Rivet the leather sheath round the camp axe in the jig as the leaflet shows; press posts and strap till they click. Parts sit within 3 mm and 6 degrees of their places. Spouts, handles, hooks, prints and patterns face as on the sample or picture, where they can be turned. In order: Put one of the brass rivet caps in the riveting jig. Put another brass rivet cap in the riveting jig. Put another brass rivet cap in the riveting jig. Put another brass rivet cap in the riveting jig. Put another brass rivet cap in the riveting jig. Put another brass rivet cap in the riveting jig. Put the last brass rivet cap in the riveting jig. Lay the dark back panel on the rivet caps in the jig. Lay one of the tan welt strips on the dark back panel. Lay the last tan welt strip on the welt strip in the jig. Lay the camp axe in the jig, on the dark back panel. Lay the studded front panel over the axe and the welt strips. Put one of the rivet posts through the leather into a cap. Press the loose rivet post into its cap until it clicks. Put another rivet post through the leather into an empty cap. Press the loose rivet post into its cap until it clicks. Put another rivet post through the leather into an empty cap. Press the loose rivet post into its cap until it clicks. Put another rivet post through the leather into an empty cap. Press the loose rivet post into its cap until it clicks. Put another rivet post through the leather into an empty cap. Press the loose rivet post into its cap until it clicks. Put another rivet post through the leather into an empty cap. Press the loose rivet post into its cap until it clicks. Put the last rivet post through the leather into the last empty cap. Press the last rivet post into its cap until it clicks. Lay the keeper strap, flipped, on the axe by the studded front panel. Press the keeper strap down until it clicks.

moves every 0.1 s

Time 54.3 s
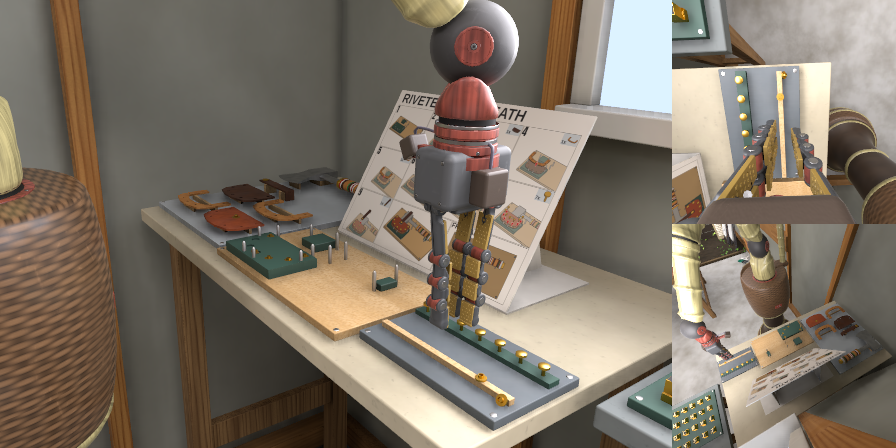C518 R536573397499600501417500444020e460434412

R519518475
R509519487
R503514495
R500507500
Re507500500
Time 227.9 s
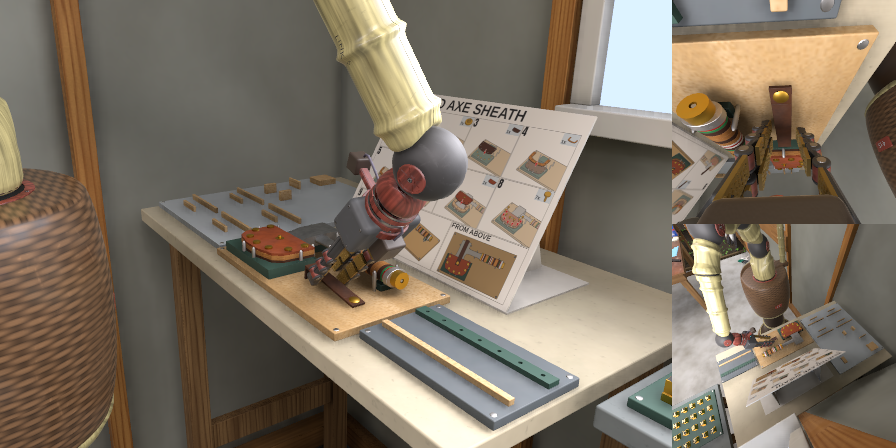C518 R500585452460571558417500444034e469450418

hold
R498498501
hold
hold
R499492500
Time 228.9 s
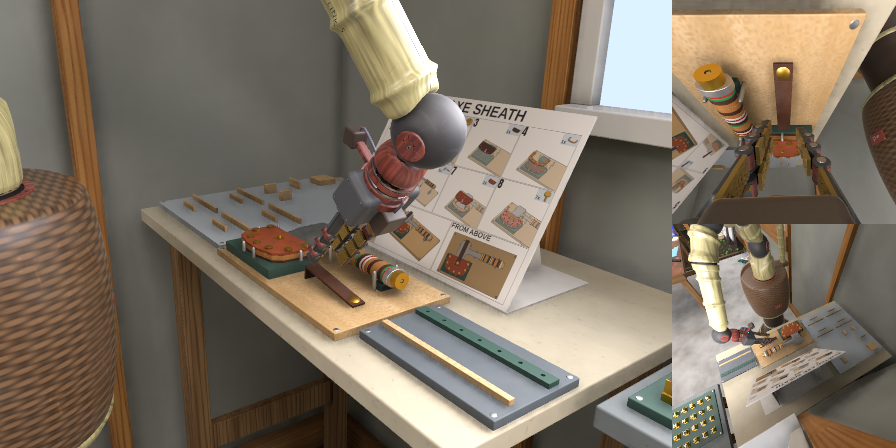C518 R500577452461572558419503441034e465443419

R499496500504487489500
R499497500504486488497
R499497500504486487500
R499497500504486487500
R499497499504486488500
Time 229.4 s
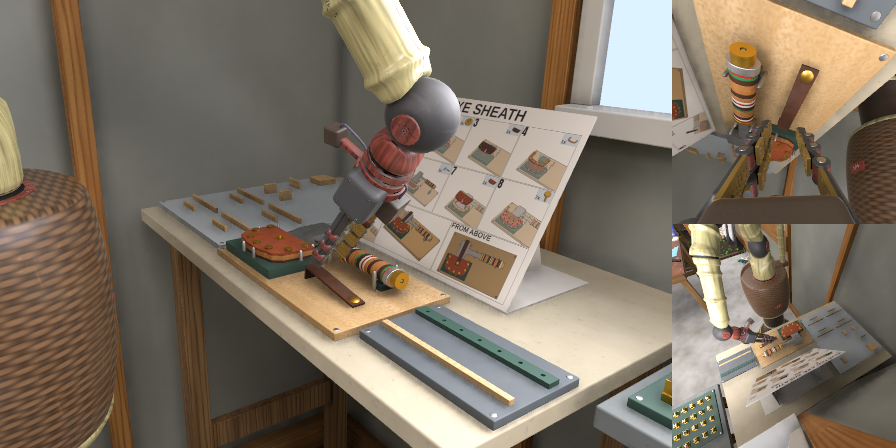C518 R500576452464577553442526423033e462440421

R499498499504486489500
R499498499504486488500
R499498500503485488500
R499497500503485489500
R499497499503485489500
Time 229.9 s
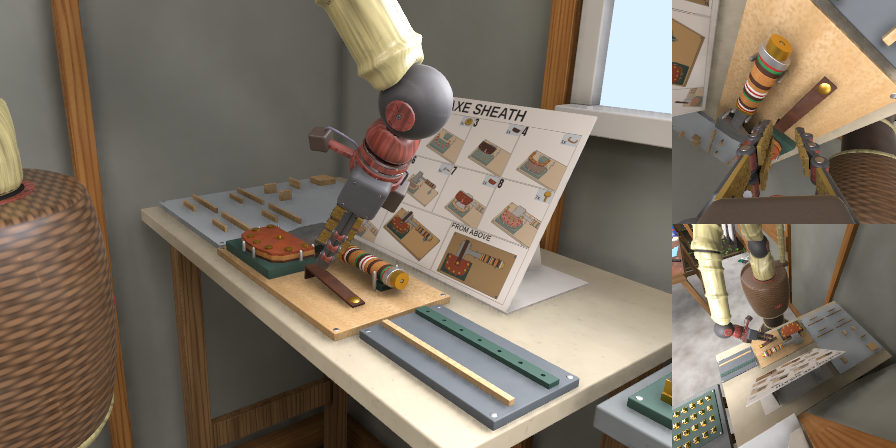C518 R501575452467581549472541413031e459438422

R499498498503485489500
R500498499503485489500
R500498499503485489500
R499498499503484489500
R500499499503484490500
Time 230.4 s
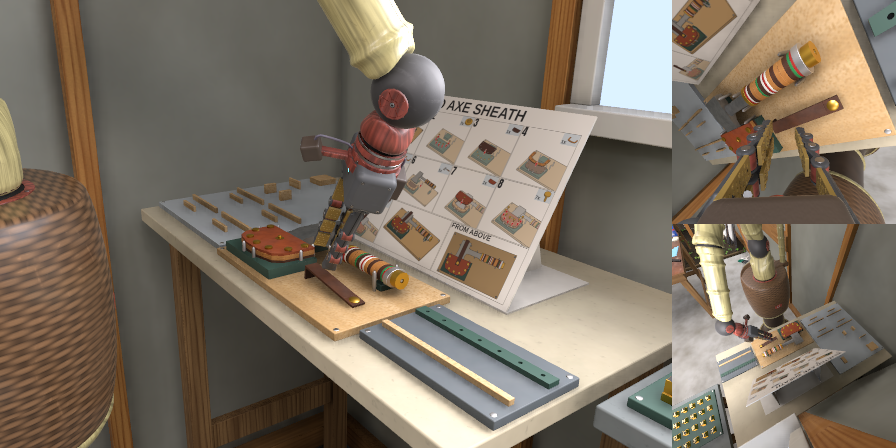C518 R501575451470584544506548413031e456435424

R500499499502485490500
R500499499502484490500
R499499499502484490500
R499499499502484490500
R499500499502484490500
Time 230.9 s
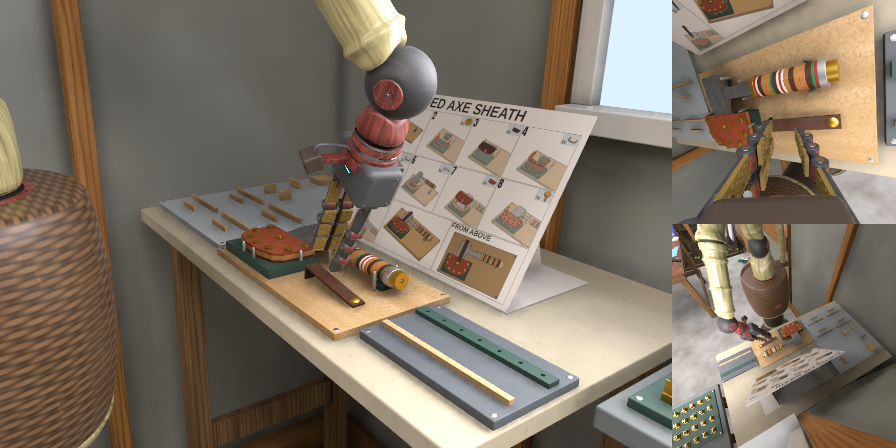C518 R502576450473588539540547421031e454434425

R499500500502484491500
R499499500502483491500
R499499500502483491500
R499500500501483491500
R499500499501483491500
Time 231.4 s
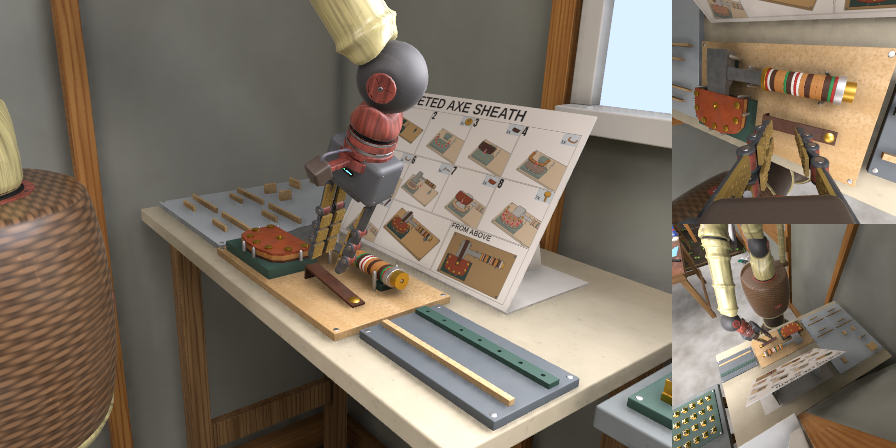C518 R502576450476591535567541438031e452433427

R500499499501483491500
R499499499501483492500
R498500500501483492500
R498500500501483492500
R499500500501483493500
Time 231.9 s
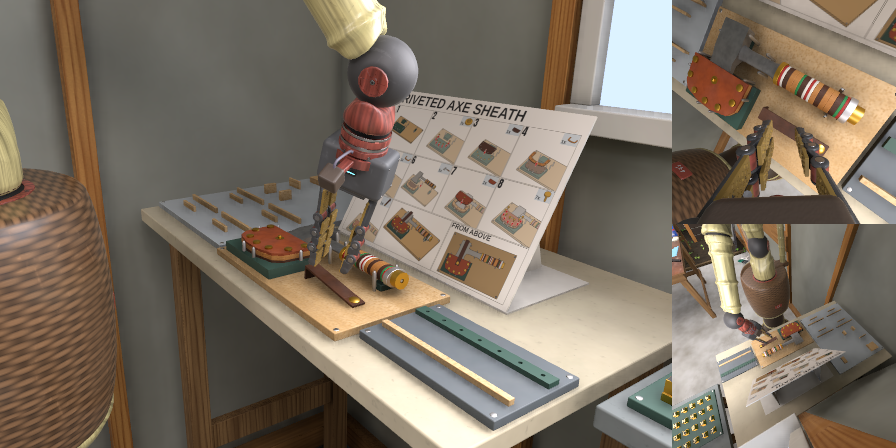C518 R502577450480593530588530464031e449432429

R499500500500483493500
R499500500500483493500
R499499500500482493500
R499499499500482493500
R499499500500482493500
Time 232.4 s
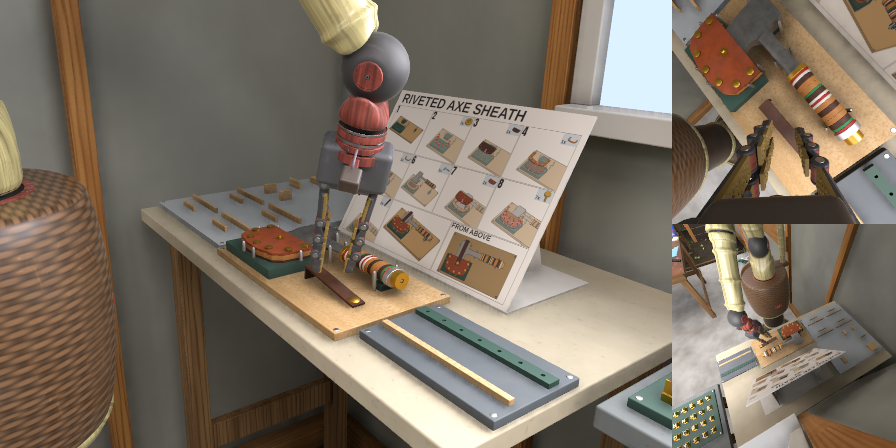C518 R502578449484596523599517498031e447431431

R498500500500482493500
R499500500500482494500
R499500499500482494500
R500499499500482494500
R499499500499482494500
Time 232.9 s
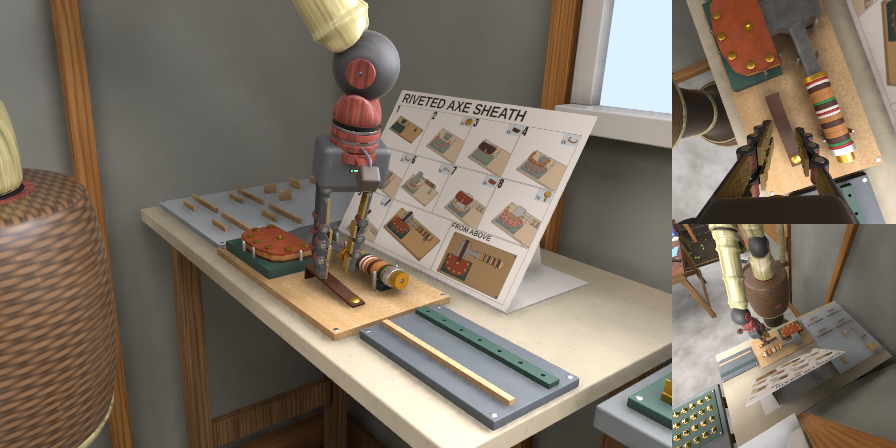C518 R502579449488598518595506532031e445430432

R499500500499482495500
R498500500499483495500
R499499500499489497500
hold
hold
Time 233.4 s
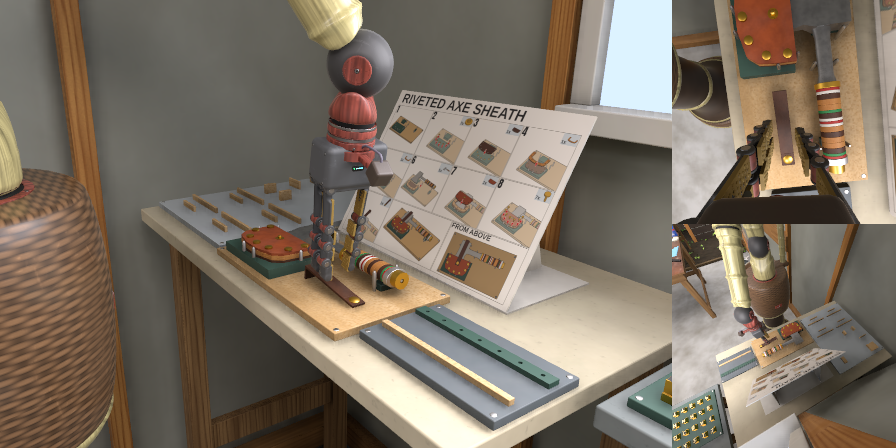C518 R502579449490598514587502550031e443430434

hold
R498500500500496498500
R498502500500492497500
R498501500500493498500
hold
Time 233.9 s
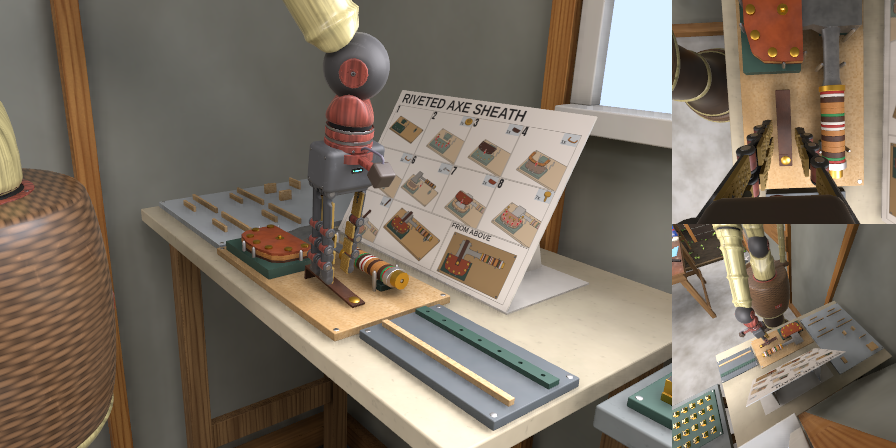C518 R502580449491599514582499557031e443430434

hold
R499502501499500500500
R498506503498500501500
R497508503498500501500
R498507502498500500500
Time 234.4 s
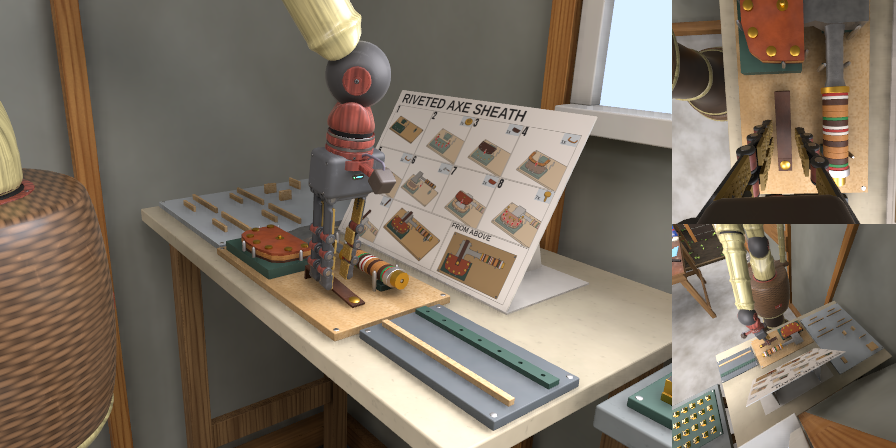C518 R502583450490599511582502557031e445432435

R498504500
R498503500500500500483
hold
R498501500
hold
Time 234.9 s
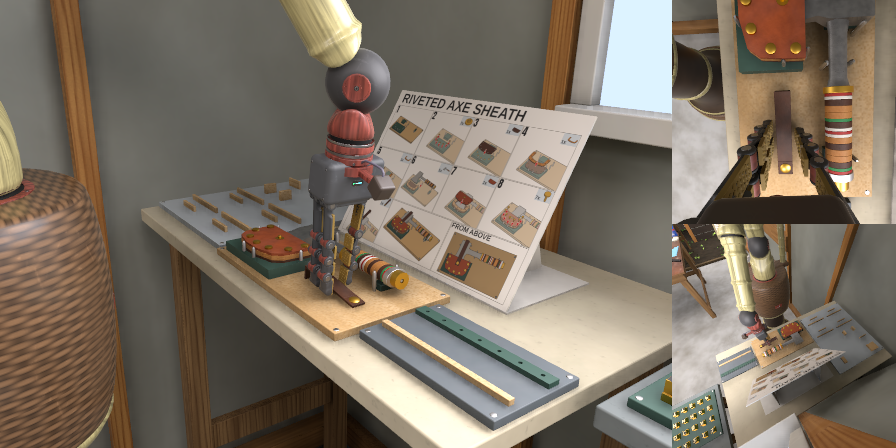C518 R502585450490599511582502557027e446433436

hold
hold
hold
hold
hold
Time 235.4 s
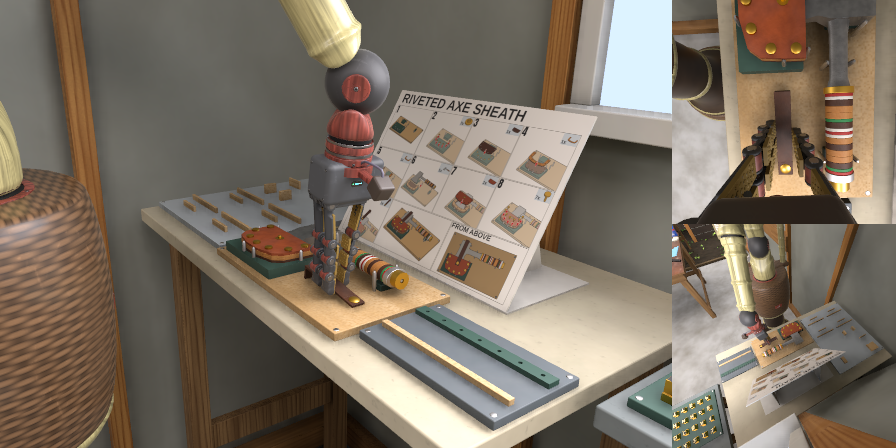C518 R502585450490599511582502557021e446433436

R499491500500500500504
R499484500
R499474500
R498469502500501500500
R497471507499506500500
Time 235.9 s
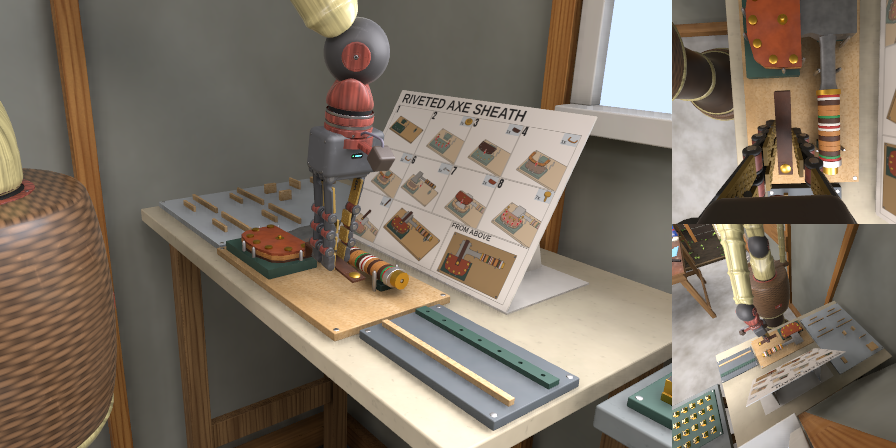C518 R502574451491599511583502555021e441428435

R495480513498512501500
R495488517497517501500
R495492518497519501500
R494495517497519501500
R494496517498519500500
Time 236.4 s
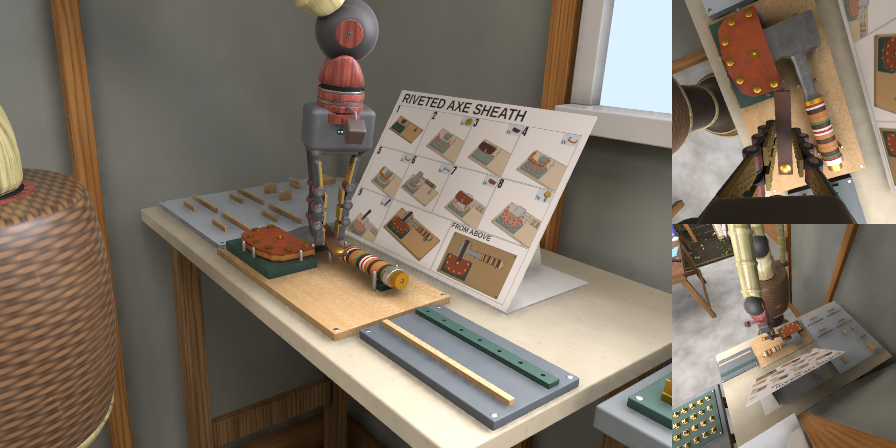C518 R499570459492599508596506526021e436423439

R493497517498519500500
R493497517498518500500
R494498517498518500500
R495498518498519500500
R494498517498519500500
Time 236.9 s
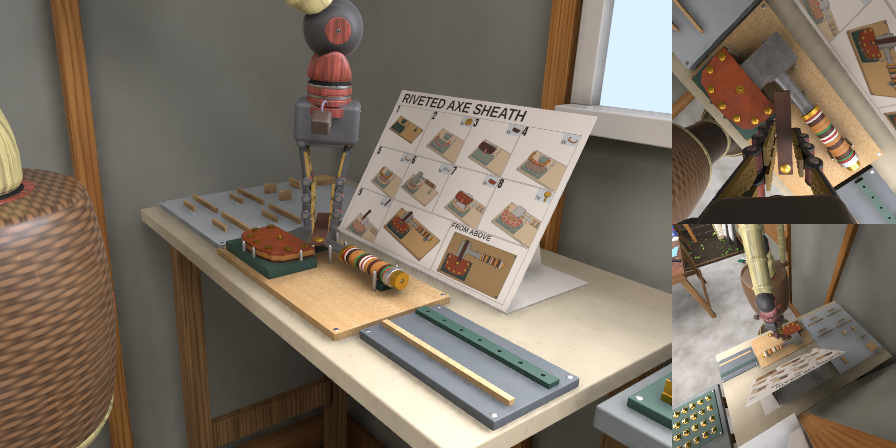C518 R497569469495600506599506491021e434422444

R494498517498519500500
R494498517499519500500
R494498517499519500500
R494499517498519500500
R494499517498519500500
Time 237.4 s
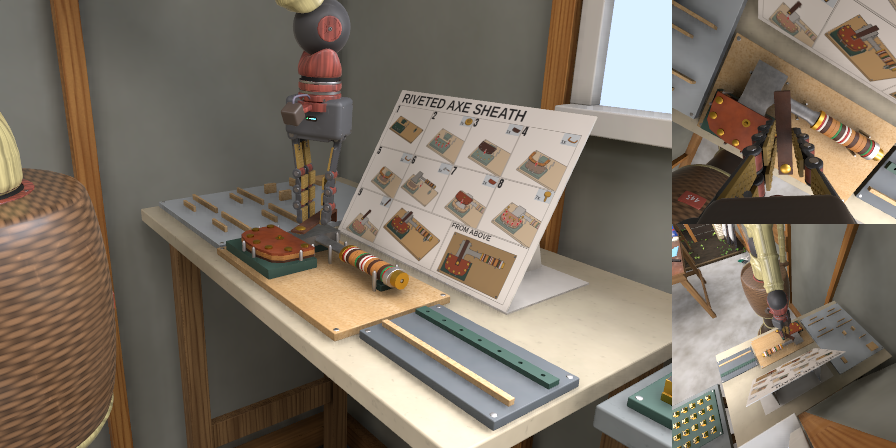C518 R494569479497600504590505457021e432422449

R494499517499519500500
R493499517499519499500
R493500516499519499500
R494500517499519499500
R495500517499519500500
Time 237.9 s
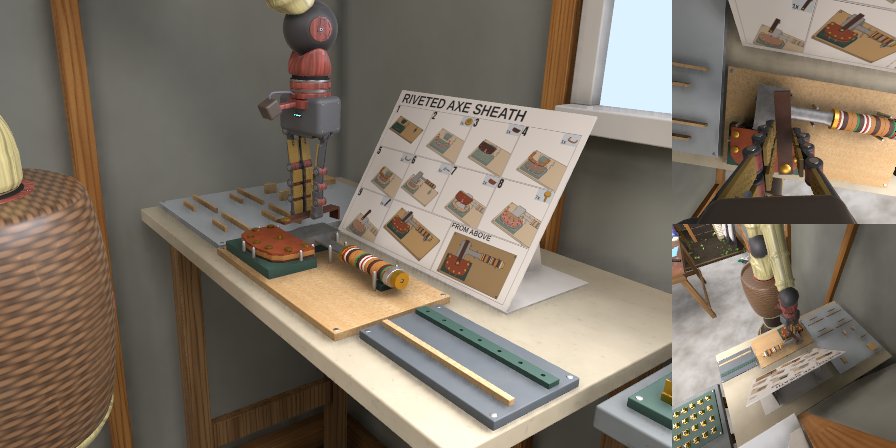C518 R491570488499600502570502428021e431422454

R495501517499518500500
R495504514499513499500
R496505511500508499500
R497503505
R499500501
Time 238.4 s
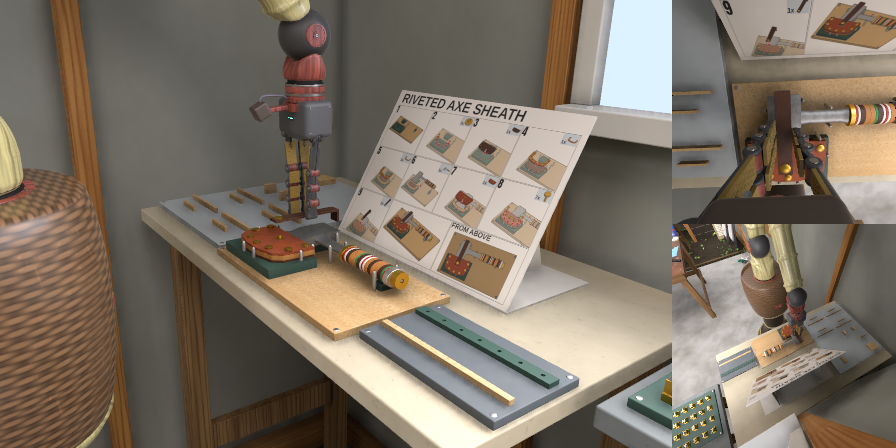C518 R489572494500600501556501417021e431424458

hold
hold
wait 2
R500498498
Re500507500
R500498498
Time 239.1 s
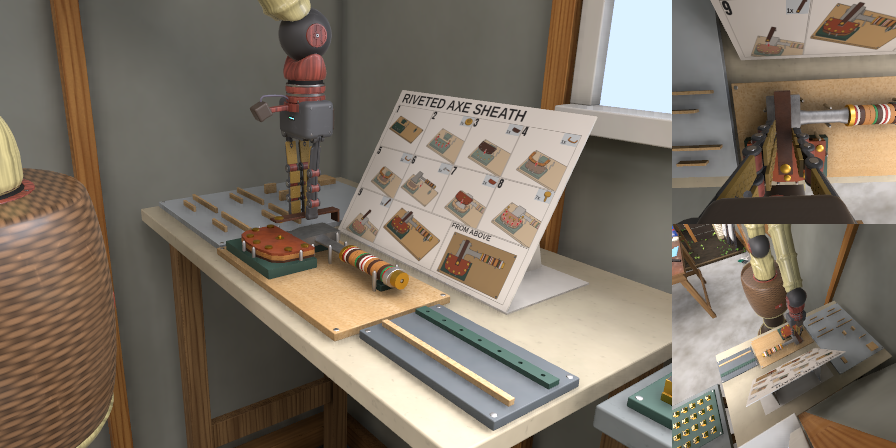C518 R490572494500600501556501417021e431424458

hold
hold
R500503499499500500500
R500508498
R500511498
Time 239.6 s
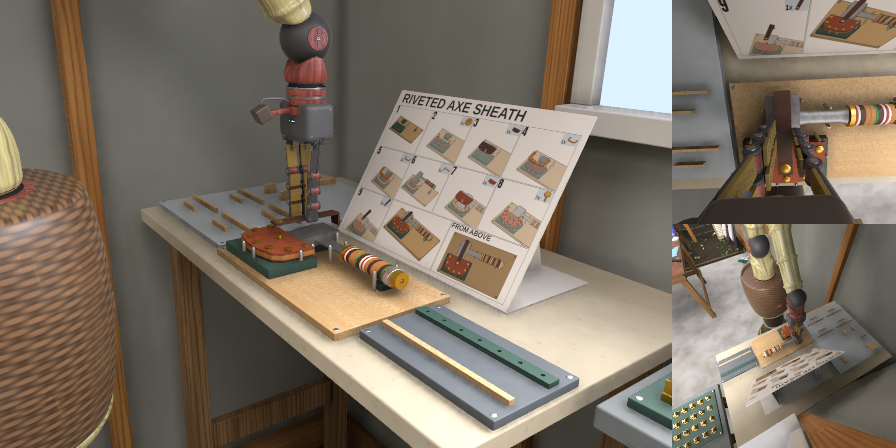C518 R490574494500600500556500417021e432425459

R500511498
R499508499
R499505499500500500510
R499502499500500500509
hold
